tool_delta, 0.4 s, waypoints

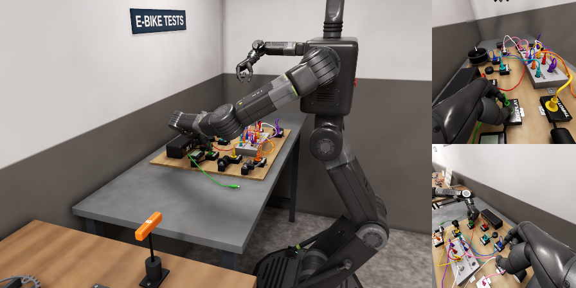R 149 307 1768, 8 82 -57, -99 -1 -15, 12, tips 15 28 124, 15 66 125, 6 43 74, -10 40 66, -21 39 59. L -42 542 1386, 48 88 1, -10 6 -99, 0, tips 22 -38 123, 16 -58 126, 6 -45 63, -10 -43 56, -22 -42 51. Base. Camera 1421, -1 35 94, 100 2 0

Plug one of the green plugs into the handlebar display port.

R500501500500500500500t500500500i500500500m500500500r500500499l501500500 L499502506498500499500t499466482i508537478m500500500r500500500l500500500 B500500500
